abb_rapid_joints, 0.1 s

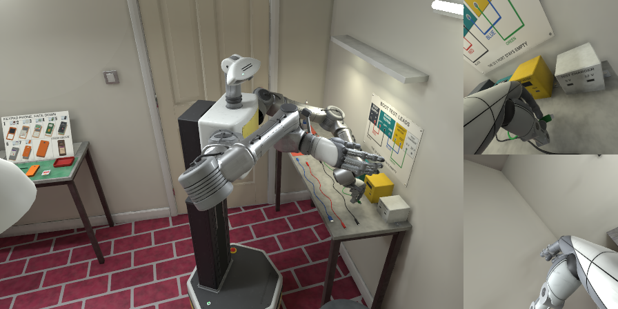R joints 96 96 -59 143 -138 83 -17, 553 -279 1398, 89 42 -19, 44 -89 12, 104, tips 9 -10 133, 25 112 135, 7 113 135, -11 113 131. L joints 61 40 -76 96 -142 101 -51, 587 191 847, 5 1 -100, -51 -86 -4, 0, tips 18 -42 123, 19 -62 122, 7 -49 68, -11 -46 61. Torso joints 790. Base. Camera 486 -1120 1894, -32 78 -53, 94 35 -5
T_ROB_R: MoveAbsJ [95.5,95.9,-59.2,142.9,-138.2,83.3,-16.6], vmax, fine, tool0;
T_ROB_R: g_MoveTo 103.7;
T_ROB_R: Set_thumb [8.8,-9.9,133.1];
T_ROB_R: Set_index [24.9,112.2,134.9];
T_ROB_R: Set_middle [6.5,112.7,135.3];
T_ROB_R: Set_ring [-11.4,113.1,131.3];
T_ROB_L: MoveAbsJ [60.9,40.5,-76.3,95.9,-141.9,100.8,-51.4], vmax, fine, tool0;
T_ROB_L: g_MoveTo 0.0;
T_ROB_L: Set_thumb [18.2,-41.8,122.5];
T_ROB_L: Set_index [19.2,-61.8,121.7];
T_ROB_L: Set_middle [7.0,-48.8,67.8];
T_ROB_L: Set_ring [-10.7,-46.4,60.6];
Set_torso [790.0];
Set_base [0.0,0.0,0.0];

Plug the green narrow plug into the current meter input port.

T_ROB_R: MoveAbsJ [95.6,95.9,-59.1,142.8,-138.0,83.2,-16.7], vmax, fine, tool0;
T_ROB_L: MoveAbsJ [64.1,39.6,-79.3,94.0,-133.5,105.7,-39.6], vmax, fine, tool0;
T_ROB_L: Set_thumb [20.2,-61.5,112.4];
T_ROB_L: Set_index [22.0,-46.5,113.8];
T_ROB_L: Set_middle [7.0,-48.7,68.5];
T_ROB_L: Set_ring [-10.7,-46.4,59.8];
Set_torso [788.9];
